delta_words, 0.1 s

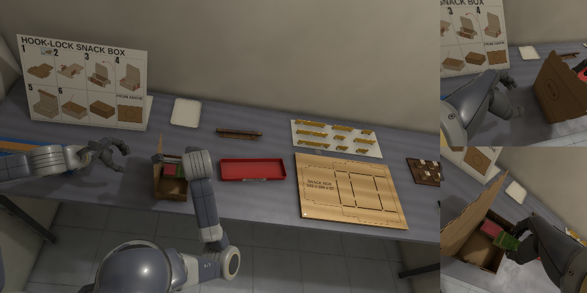R 12 788 436, -4 100 -6, 6 6 100, 26, tips 15 25 124, 24 65 125, 6 66 125, -10 40 64, -21 40 57. L -193 766 443, 59 81 -1, 6 -6 -100, 50, tips 15 -14 125, 24 -79 126, 6 -80 125, -10 -41 66, -21 -39 60. Base. Camera 884, 12 82 56, 99 -15 0

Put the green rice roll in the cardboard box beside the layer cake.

R right 2 down 1 near 18 tipaway 0 close 15t500503500i500498500m500499500r500500500l500500500 L right 0t500500500i500500500m500500500r500500500l500500500 B500500500
